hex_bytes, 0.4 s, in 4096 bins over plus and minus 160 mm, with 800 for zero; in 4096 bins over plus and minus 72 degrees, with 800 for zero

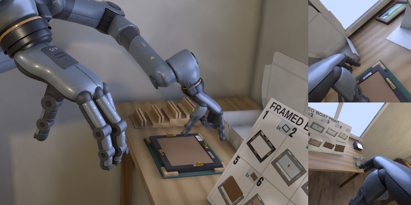R -90 246 490, 0 100 0, 93 0 -36, 96, tips 17 -13 122, 29 106 123, 6 107 125, -18 107 121. L 169 498 1073, -15 99 -4, -96 -15 -24, 70, tips 17 12 122, 29 -105 124, 6 -44 75, -13 -40 67. Base. Camera 587, 2 35 94, 100 -5 0

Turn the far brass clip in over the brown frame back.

8008008008008008000008008008008008008008008008008008008006617EA8BC7E981D7706647FE79A80D7F284480E800800800800800800800800800
